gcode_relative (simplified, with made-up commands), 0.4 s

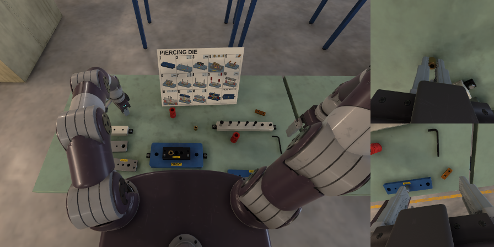R 307 -448 1099, 0 0 -100, 0 -100 0, 94. L 539 314 888, -1 0 -100, -72 -70 1, 15. Base. Head -1 61. Camera 9 -1 1718, 48 -1 -88, -1 -100 0

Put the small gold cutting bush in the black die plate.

T1 G91 G1 X-0.1 Y0.3 Z0.2
T2 G91 G1 X-39.2 Y-49.7 Z46.6 A0.0 B0.0 C0.0 S0.0
